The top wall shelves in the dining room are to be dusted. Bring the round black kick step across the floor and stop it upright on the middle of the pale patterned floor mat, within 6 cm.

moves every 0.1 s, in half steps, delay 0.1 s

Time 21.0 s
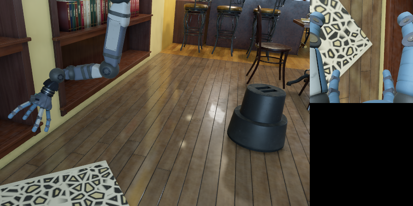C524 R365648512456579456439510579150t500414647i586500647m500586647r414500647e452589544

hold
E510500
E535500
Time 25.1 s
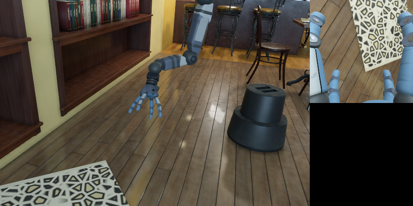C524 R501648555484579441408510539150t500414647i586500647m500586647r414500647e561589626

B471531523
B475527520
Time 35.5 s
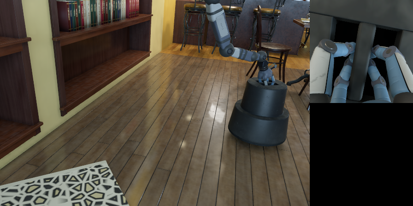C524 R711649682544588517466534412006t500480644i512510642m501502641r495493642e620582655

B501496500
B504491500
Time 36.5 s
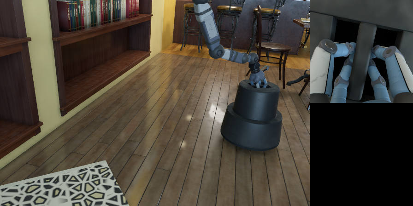C524 R686649664544588517466534412005t500481644i511510642m501502641r495493642e595582637

B523440500
B524437501
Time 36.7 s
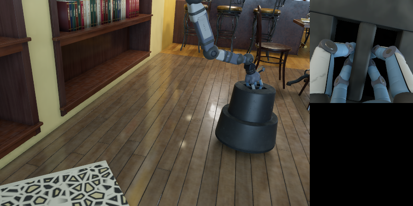C524 R675649655544588516466533412005t500481644i511510642m501502641r495493642e584582628

B525434501
R506482501500500500500 B525433500
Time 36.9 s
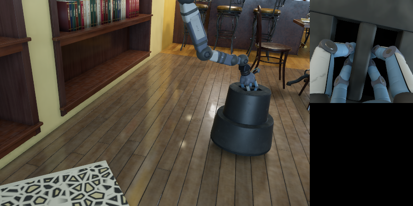C524 R663649646544588517466533412005t500481644i511510642m501502641r495493642e572582619

B526432500
B526431500
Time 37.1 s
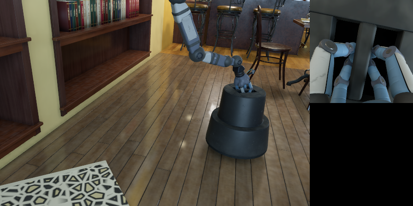C524 R651649637544588517466533412005t500481644i511510642m501502641r495493642e560582610

B526431500
B526432500
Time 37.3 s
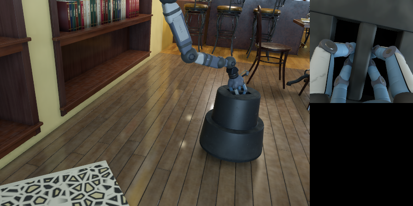C524 R638649627544588517466533412005t500481644i511510642m501502641r495493642e548582601

B525434500
B524436500
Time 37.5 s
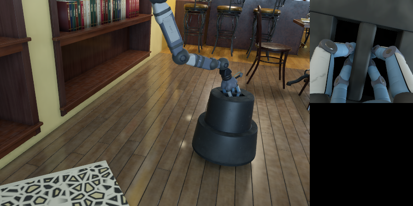C524 R626649618544588516466533412005t500481644i511510642m501502641r495493642e535582591

R507482504500500500500 B523439500
B522443501
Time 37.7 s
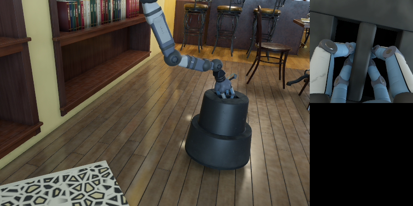C524 R614649609544588516466533412005t500481644i511510642m501501641r495493642e524582583

B520447501
B518452500
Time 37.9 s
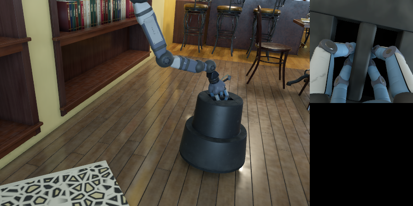C524 R605649602544588516466533412005t500481644i511510642m501501641r495493642e514582575

B517457500
B515462500
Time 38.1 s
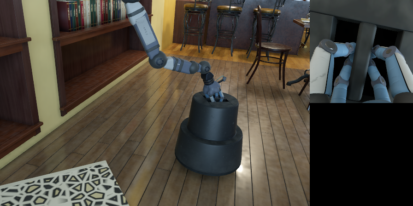C524 R597649596544588516466533412005t500481644i511510642m501501641r495493642e506582569

B512468500
B509475500
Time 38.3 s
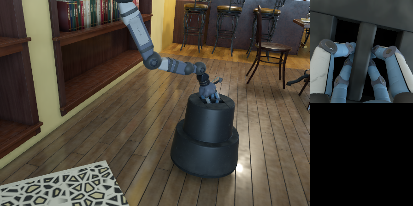C524 R590649591544588516466533412005t500481644i511510642m501501641r495493642e500582564

B507482500
R511480504 B505488500
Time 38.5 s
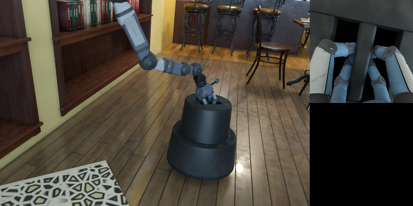C524 R587650589544588516466533412005t500481644i511510642m501501641r495493642e497582562

hold
hold
